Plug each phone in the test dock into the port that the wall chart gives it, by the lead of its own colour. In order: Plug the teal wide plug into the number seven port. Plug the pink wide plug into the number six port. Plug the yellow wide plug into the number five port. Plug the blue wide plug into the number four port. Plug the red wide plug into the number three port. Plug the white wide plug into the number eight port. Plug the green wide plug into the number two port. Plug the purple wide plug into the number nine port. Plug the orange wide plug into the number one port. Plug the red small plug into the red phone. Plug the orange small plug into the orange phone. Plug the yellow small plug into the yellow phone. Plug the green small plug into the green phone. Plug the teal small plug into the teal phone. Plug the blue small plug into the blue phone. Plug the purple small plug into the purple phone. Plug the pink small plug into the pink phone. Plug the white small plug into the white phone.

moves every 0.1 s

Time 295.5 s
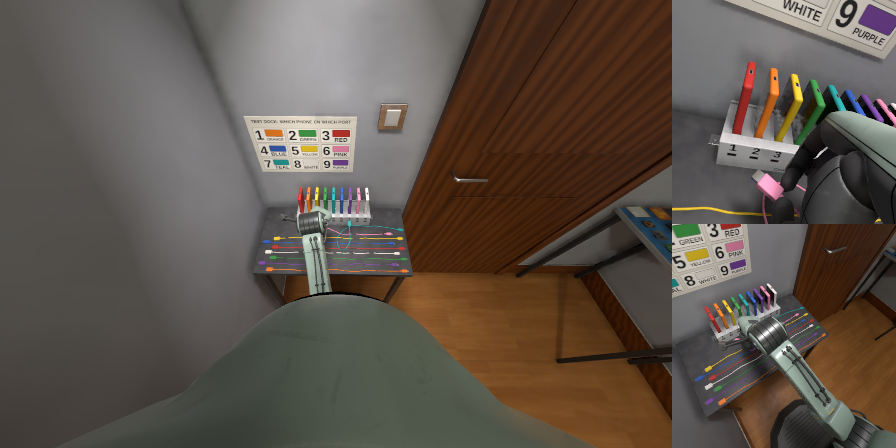C555 R477691378477597507543504590002t522541629i525569631m508554576r486552568e495665265

R525501500500519499500
R525500500500518499500
R525501500499518499500
R525503501500518499500
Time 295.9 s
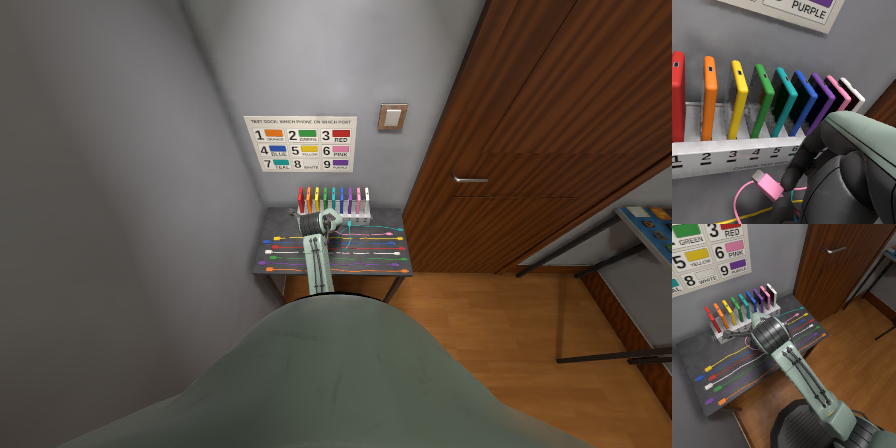C555 R489692378481597512567504574002t522541629i525569631m508554576r486552568e496665265

R524506502500518499500
R523509502499518499500i501494497
R522513504500518499500i501493497
R520519506500518499500i501494497
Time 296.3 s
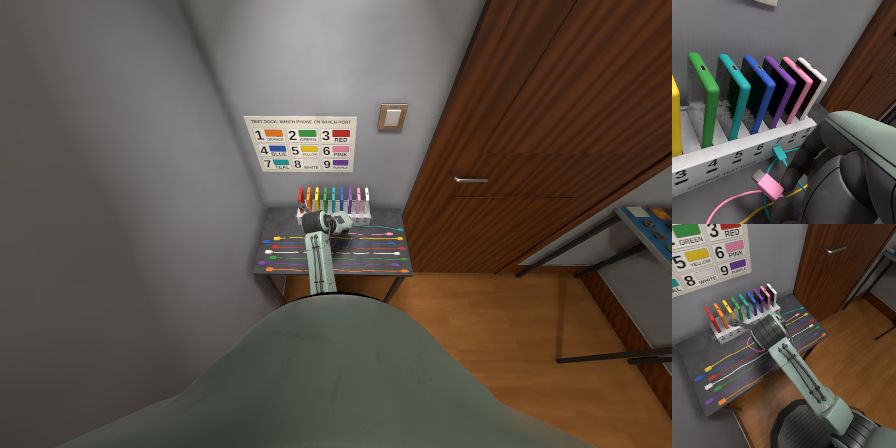C555 R499696379485597517585503553002t522541629i524569631m508554576r486552568e496664268

R518525508500517499500i501493497
R515529509500516499500t501509496
R511524511500512499500
R506515512500507499500
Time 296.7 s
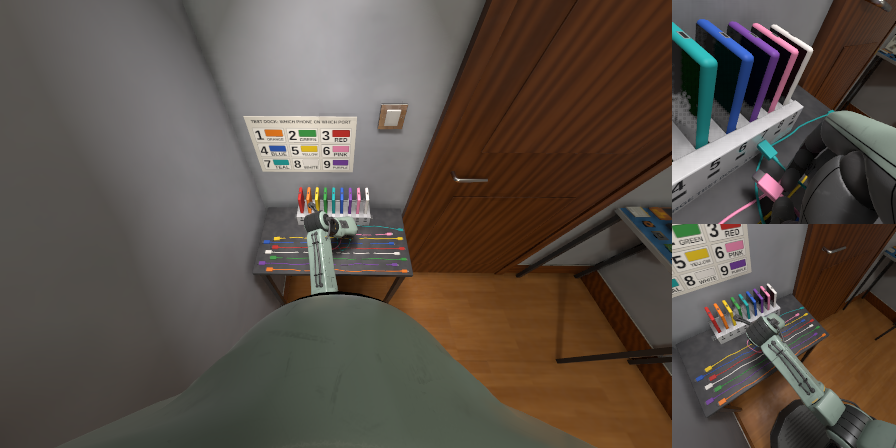C555 R506707384490598520595503532001t522541629i524569631m508554576r486552568e495662274

R503509513500504500500
R501504514t501507496
R500501510t501506497i501494497r500500499
hold
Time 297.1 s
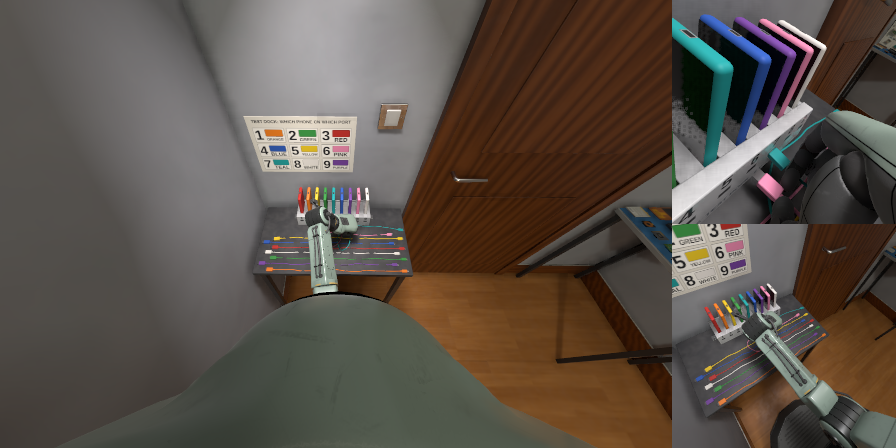C555 R507710389491598520596503529001t522541629i524569631m508554576r486552568e495660279

Rt501504498i501496498
Rm500499501r500499501
Rm500499502r500499502
Rt500504498
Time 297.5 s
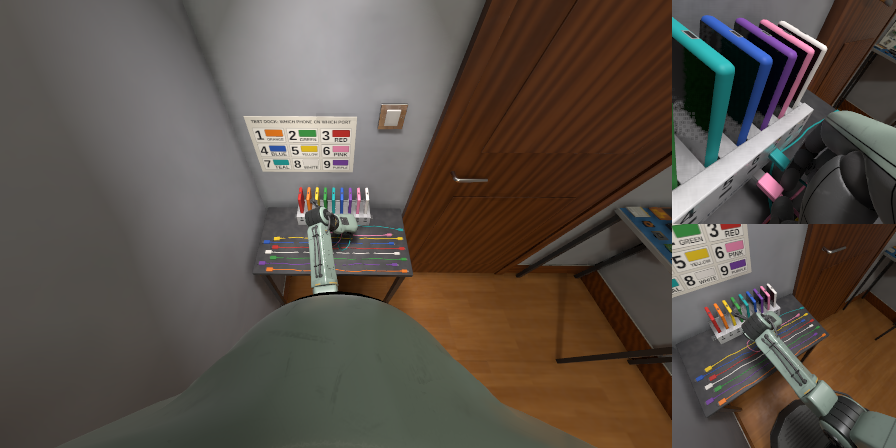C555 R507710389491598520596503529001t523541629i524569631m508553577r486551568e495660280

hold
R500499501498501499500
R500498502495503498500
R499499504495503499500
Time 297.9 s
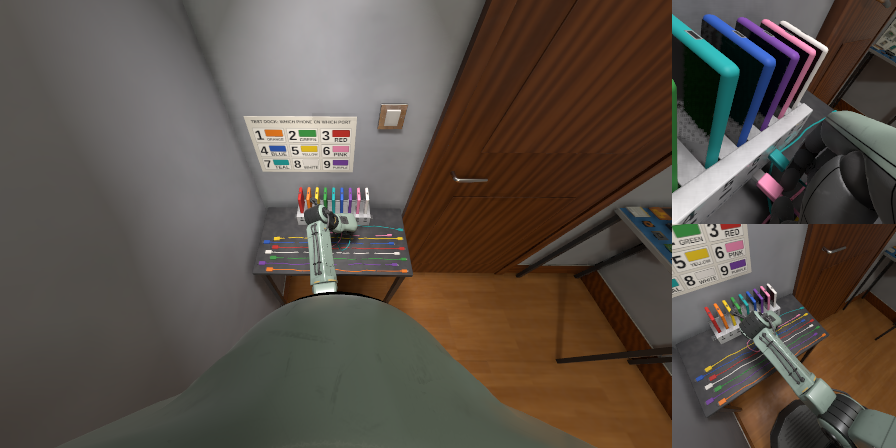C555 R507709389493598517596502527001t523541629i524569631m508553578r486551569e494659282

R499500504497501499500
R500499504
R500499504r500500501
R500500504m500500501
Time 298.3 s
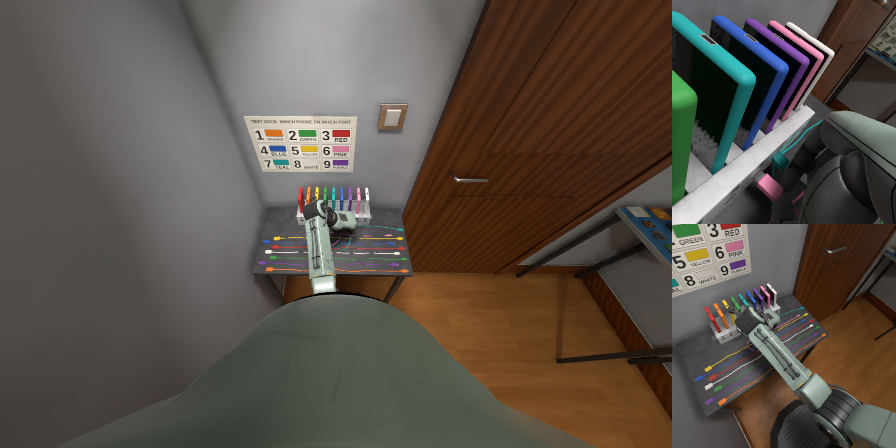C555 R507709391494599514597502526001t522541629i524569631m508553578r486551569e493658286

Rt501505497
Rt502506497i501495498m500500499r500500499
Rt502507497
Ri501494497m500501498r500501498
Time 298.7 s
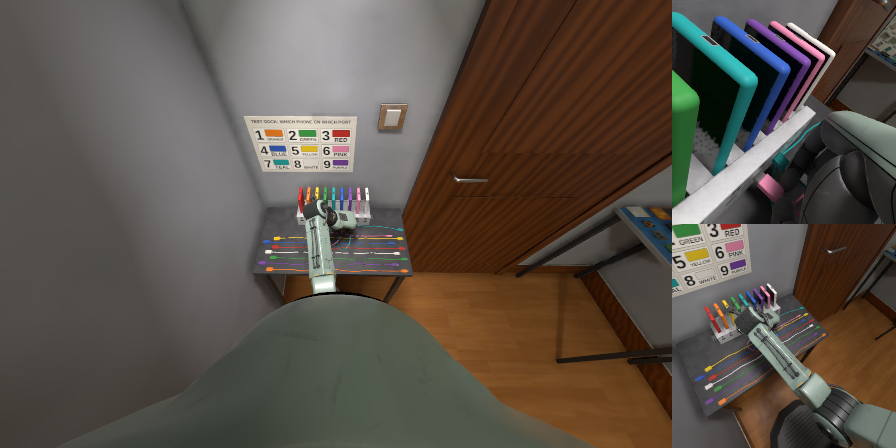C555 R507709391494599514597502526001t522541629i524569631m508553578r486551569e493658286

Rt502508496i501493496
Rt502510496i502492496
R500500504t503515492i503487493r500500501
R499500506t503519490i503483490
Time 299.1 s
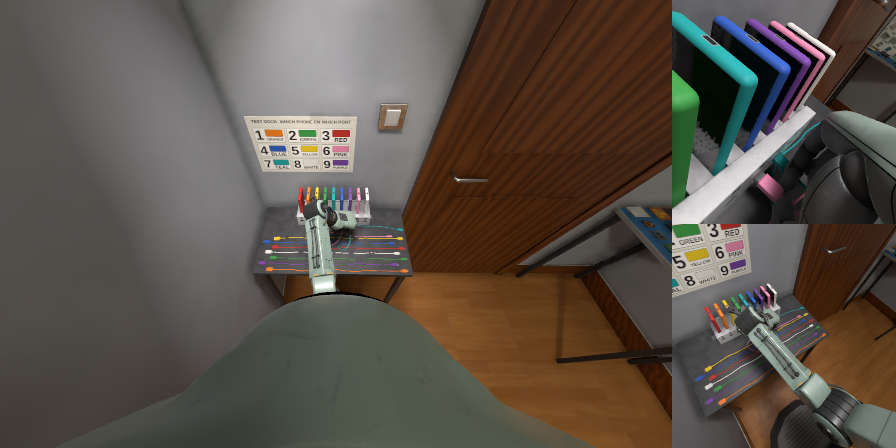C555 R507709391494599514597502526002t522541629i525569631m508554577r486552568e493658286

R498500509t503519489i503482489r500499500
R497499511500500501500t503520489m500500499r500500499
R497499512
R497500512t506519489
